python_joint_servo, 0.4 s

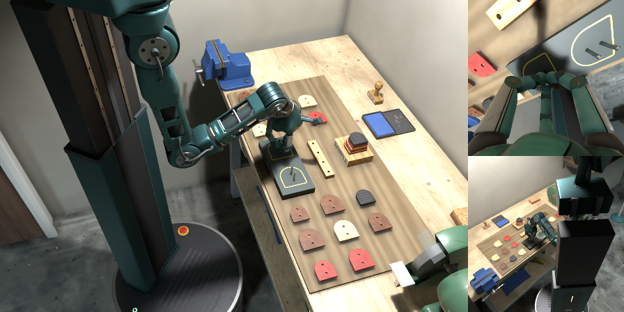R joints -41 -1 123 19 -87 155, 309 242 921, 0 0 -100, -33 -94 0, 1, tips 0 -8 151, 8 5 151, -8 4 151. Torso joints 750. Base. Camera 550 -613 1870, -28 60 -75, 91 41 -1
arm.servo_j([-0.708, -0.011, 2.143, 0.325, -1.511, 2.706])
arm.gripper.move(0.001)
arm.move_thumb(0.000, -0.008, 0.151)
arm.move_index(0.008, 0.005, 0.151)
arm.move_middle(-0.008, 0.004, 0.151)
torso.move(0.750)
base.move(0.000, 0.000, 0.000)

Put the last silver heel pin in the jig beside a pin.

arm.servo_j([-0.709, -0.021, 2.120, 0.325, -1.480, 2.696])
arm.gripper.move(0.000)
arm.move_thumb(0.000, -0.009, 0.151)
arm.move_index(0.009, 0.005, 0.151)
arm.move_middle(-0.009, 0.004, 0.151)
